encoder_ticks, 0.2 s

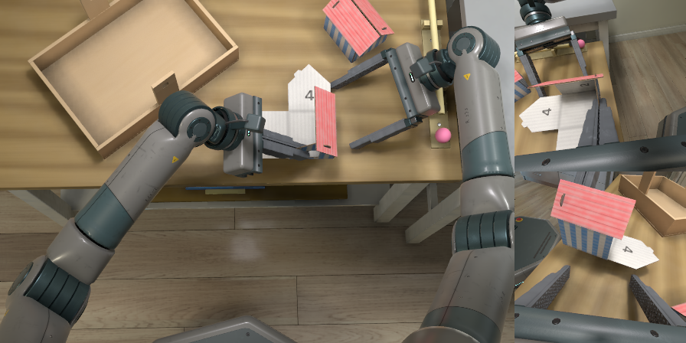R joints 25 35 -4 60 -98 99 -101, 569 -387 637, -1 77 -64, 100 1 0, 113. L joints 38 -5 -54 77 -118 73 -50, 504 -271 695, -19 -69 -70, -97 25 1, 1. Torso joints 636. Camera 194 -102 1893, 24 -7 -97, -26 -97 1
2330,2450,2002,2732,937,3180,898,113,2479,1991,1439,2923,710,2879,1476,1,636

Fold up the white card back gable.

2321,2437,2005,2763,930,3174,924,113,2476,1990,1438,2917,709,2874,1470,0,636
